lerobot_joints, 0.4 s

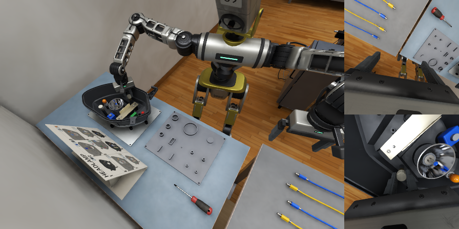R joints 65 110 -86 110 -88 69 -44, 242 -529 101, 0 0 -100, 69 -72 0, 23. L joints 124 44 -103 86 -66 103 -138, 459 240 365, 0 0 -100, 0 -100 0, 110. Torso joints 391. Base. Camera 763 -15 836, -52 -23 -82, -32 94 -7
{"right_j1.pos": 65.0, "right_j2.pos": 110.3, "right_j3.pos": -86.0, "right_j4.pos": 110.0, "right_j5.pos": -88.4, "right_j6.pos": 68.8, "right_j7.pos": -44.2, "right_grip.pos": 21, "left_j1.pos": 124.5, "left_j2.pos": 43.8, "left_j3.pos": -103.0, "left_j4.pos": 86.3, "left_j5.pos": -66.1, "left_j6.pos": 102.9, "left_j7.pos": -137.6, "left_grip.pos": 100, "t1.pos": 391.0, "forward.pos": 0.0, "left.pos": 0.0, "turn_left.pos": 0.0}

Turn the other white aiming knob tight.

{"right_j1.pos": 66.5, "right_j2.pos": 109.8, "right_j3.pos": -87.9, "right_j4.pos": 109.9, "right_j5.pos": -89.6, "right_j6.pos": 68.7, "right_j7.pos": 11.0, "right_grip.pos": 0, "left_j1.pos": 124.2, "left_j2.pos": 44.0, "left_j3.pos": -103.1, "left_j4.pos": 86.7, "left_j5.pos": -66.3, "left_j6.pos": 102.4, "left_j7.pos": -137.5, "left_grip.pos": 100, "t1.pos": 394.7, "forward.pos": 0.0, "left.pos": 0.0, "turn_left.pos": 0.0}
